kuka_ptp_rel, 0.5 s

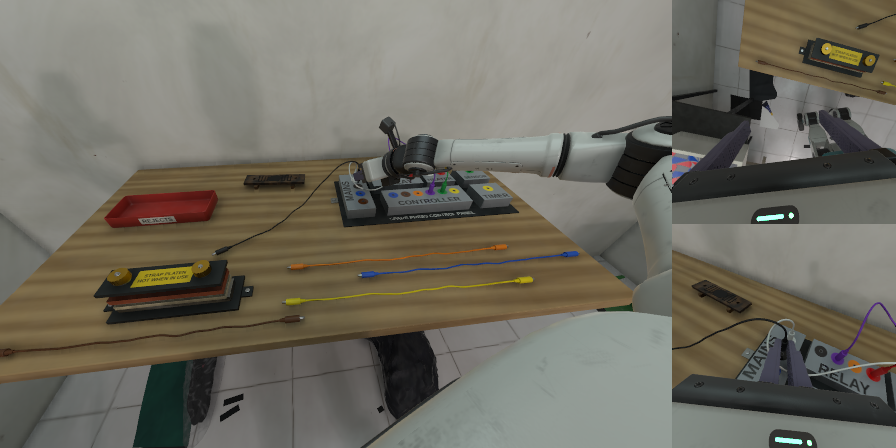R joints 100 68 -113 98 -133 36 59, 655 -401 78, 80 -2 -59, -3 -100 0, 12. L joints -19 136 36 92 134 -96 27, 411 326 286, 0 0 -100, 0 -100 0, 128. Torso joints 323. Base. Head -29 42. Camera 144 -40 439, 66 -36 -66, -48 -88 0

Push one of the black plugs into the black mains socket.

R: PTP_REL {A1 -2.29, A2 -0.17, A3 0.31, A4 -0.55, A5 -2.62, A6 -1.25, A7 2.00}
R: GRIP(0.0)
